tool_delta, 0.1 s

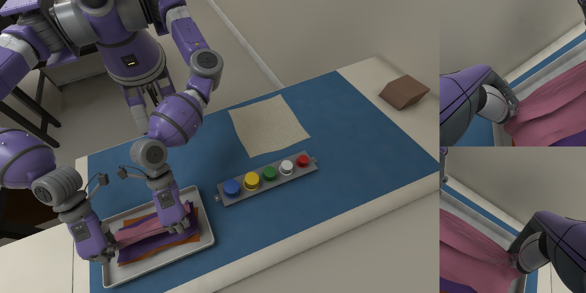R -339 593 76, 3 100 -2, 35 -3 -94, 0, tips 10 43 122, 19 53 126, 4 59 124, -13 51 121. L -177 593 137, 1 100 -2, -35 3 94, 0, tips 17 -50 121, 21 -63 125, 4 -59 124, -12 -58 122. Base. Camera 674, -7 84 53, 100 9 0

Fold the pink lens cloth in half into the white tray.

R499489484500501500500t509522490i501482492m500497498r500500500 L500511485501500500500t501487493i499514495m500503499r500500500
